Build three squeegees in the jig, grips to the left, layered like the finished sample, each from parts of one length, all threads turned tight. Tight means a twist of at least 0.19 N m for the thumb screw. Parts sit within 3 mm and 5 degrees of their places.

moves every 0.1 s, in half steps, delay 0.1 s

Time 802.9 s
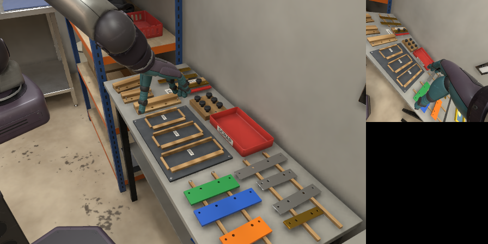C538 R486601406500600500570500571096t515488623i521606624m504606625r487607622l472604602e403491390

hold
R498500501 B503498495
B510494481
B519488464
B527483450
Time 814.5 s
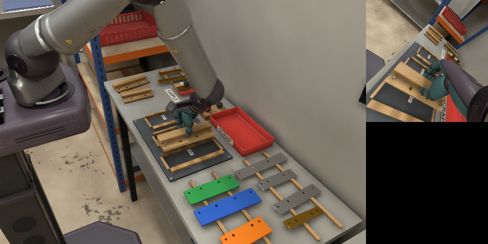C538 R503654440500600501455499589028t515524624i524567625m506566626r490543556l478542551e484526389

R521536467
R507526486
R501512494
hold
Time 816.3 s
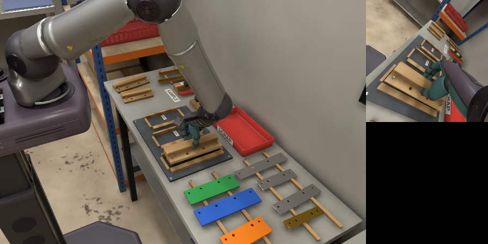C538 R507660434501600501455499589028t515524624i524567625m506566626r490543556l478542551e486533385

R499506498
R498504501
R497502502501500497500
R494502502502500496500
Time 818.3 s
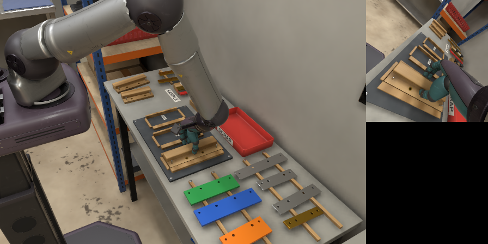C538 R506665434503600503455499589041t515517625i524574625m507573625r490542558l478541552e487536383

Rt500501500i499500500m500501500r500499504
Ri500499500r500501504l500500503
Rt500501500r500500502l500500502
Rr500500502l500500502
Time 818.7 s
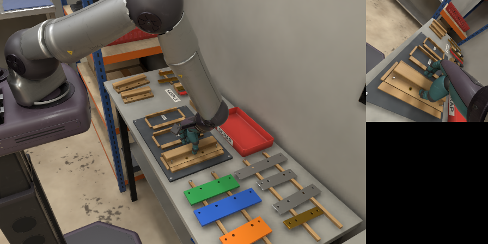C538 R506665434503600503455499589043t515518625i524576625m507576625r490542563l478540557e487536382

hold
Rr500499501
Rr500499501l501500501
hold
R498494501t500499500i500501500m500501500r500500501
R496472505
R490448514
R471442543e481448529
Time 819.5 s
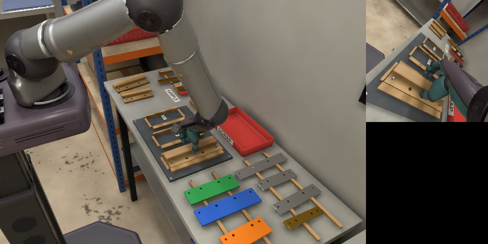C538 R506663434503600503455499589044t515518625i524576625m507576625r490540566l479540560e487535383

R449454576498500501500
R433474603
R427488612
R425496616499500503500
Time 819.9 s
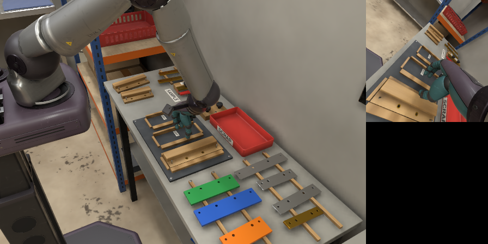C538 R499655446503600502455500589044t515517625i524577625m507577625r490540566l479540560e484527389

R425498616
R425498616
R424498614500502500500e512506578
R424498614
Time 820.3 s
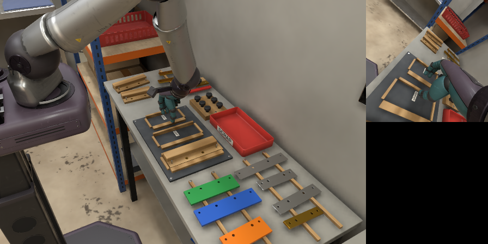C538 R486655466502600501455500589044t515517625i524577625m507577625r490540566l479540560e487527400

R425498616498502501500
R425500616
R425498616
R424498614501502502500
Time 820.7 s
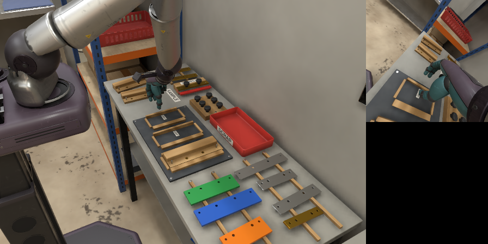C538 R473655487501600500456500590044t515517625i524577625m507577625r490540566l479540560e488529417

R426498613
R426498613
R427500612500500500500
R434512600500500500500
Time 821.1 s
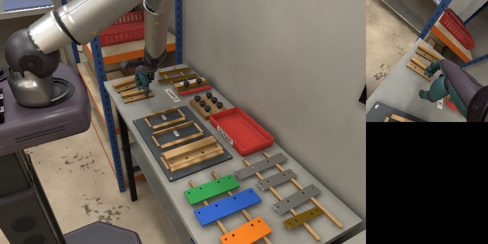C538 R460655508500600500457500590044t515517625i524577625m507577625r490540566l479540560e486531435

R445524584
R463536553
R481540526
R493530507
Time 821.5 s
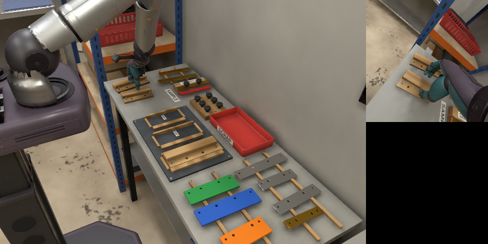C538 R450659524500600499457501590044t515517625i524577625m507577625r490540566l479540560e481536451

hold
hold
R499500498
hold
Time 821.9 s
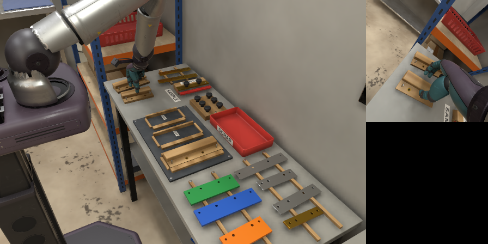C538 R450663525500600500457500590044t515517625i524577625m507577625r490540566l479540560e483540452

R501500497
R503502498
R503508498
R503514498
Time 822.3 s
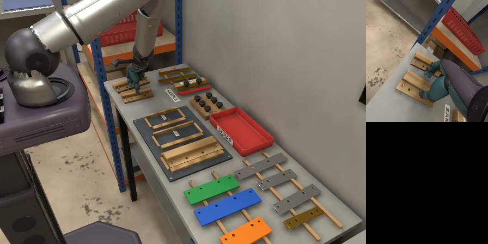C538 R450663525500600500457500590044t515517625i524577625m507577625r490540566l479540560e483540452

R501520497t500506500i500495500m500495500
R501516497
R499510498m500495500
R499502498502502499500t500505500i500495500m500495500
